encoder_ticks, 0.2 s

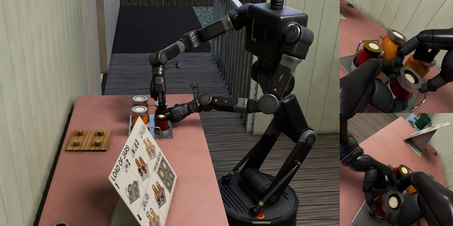R joints 62 20 -67 60 84 -58 -41, 571 -52 96, 0 0 -100, 34 94 0, 49, tips 15 12 124, 24 76 125, 6 77 125, -10 43 56, -22 42 51. L joints 23 7 -47 75 -34 -28 135, 566 -45 51, 49 -77 -41, -85 -53 0, 55, tips 15 -11 125, 24 -82 126, 5 -81 125, -10 -40 59, -21 -40 54. Torso joints 392. Base. Camera 1291 1799 1026, -34 -83 -44, -93 38 1
2756,2273,1289,2735,3005,1387,1579,49,15,12,124,24,76,125,6,77,125,-10,43,56,-22,42,51,2309,2131,1511,2897,1664,1732,3583,55,15,-11,125,24,-82,126,5,-81,125,-10,-40,59,-21,-40,54,392,0,0,2048

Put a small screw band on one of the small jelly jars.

2729,2312,1272,2865,2789,1450,1972,34,18,45,117,22,60,122,6,61,121,-10,42,56,-21,41,52,2310,2131,1510,2898,1668,1729,3582,41,19,-54,112,22,-58,122,5,-59,119,-10,-40,58,-21,-40,52,391,0,0,2048
